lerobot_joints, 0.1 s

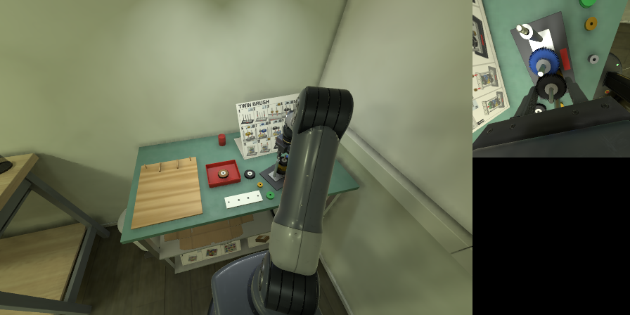R joints 29 45 75 0 60 42, 508 -246 928, -1 0 -100, -94 -33 1, 57. Torso joints 516. Base. Head -16 46. Camera 19 130 1543, 67 -19 -72, -28 -96 0
{"j1.pos": 28.8, "j2.pos": 45.3, "j3.pos": 75.3, "j4.pos": -0.1, "j5.pos": 59.6, "j6.pos": 41.8, "grip.pos": 52, "t1.pos": 516.5, "forward.pos": 0.0, "left.pos": 0.0, "turn_left.pos": 0.0, "pan.pos": -16.0, "tilt.pos": 46.0}

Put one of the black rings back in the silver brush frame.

{"j1.pos": 28.8, "j2.pos": 45.4, "j3.pos": 75.4, "j4.pos": -0.1, "j5.pos": 59.6, "j6.pos": 41.8, "grip.pos": 65, "t1.pos": 516.4, "forward.pos": 0.0, "left.pos": 0.0, "turn_left.pos": 0.0, "pan.pos": -16.1, "tilt.pos": 45.9}
